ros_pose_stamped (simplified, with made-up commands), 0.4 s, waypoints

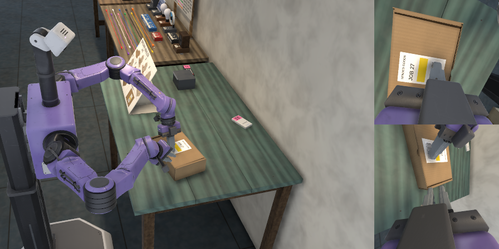R 498 -161 152, 61 40 -68, 69 16 71, 16. L 541 -38 89, 8 -34 -94, -98 -22 -1, 0. Base. Camera 129 -1345 1229, 28 76 -59, 95 -29 7
right_pose: {position: {x: 0.4977, y: -0.1612, z: 0.1521}, orientation: {x: 0.531, y: 0.747, z: 0.373, w: 0.144}}
right_gripper: {position: 0.0164}
left_pose: {position: {x: 0.5409, y: -0.0381, z: 0.0891}, orientation: {x: 0.768, y: -0.616, z: 0.140, w: 0.108}}
left_gripper: {position: 0.0000}
base: {forward: 0.0000, left: 0.0000, turn_left: 0.000}

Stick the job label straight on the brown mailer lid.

right_pose: {position: {x: 0.5045, y: -0.1898, z: 0.1809}, orientation: {x: 0.531, y: 0.747, z: 0.373, w: 0.144}}
right_gripper: {position: 0.0710}
left_pose: {position: {x: 0.5355, y: -0.0220, z: 0.1161}, orientation: {x: 0.769, y: -0.615, z: 0.135, w: 0.109}}
left_gripper: {position: 0.0400}
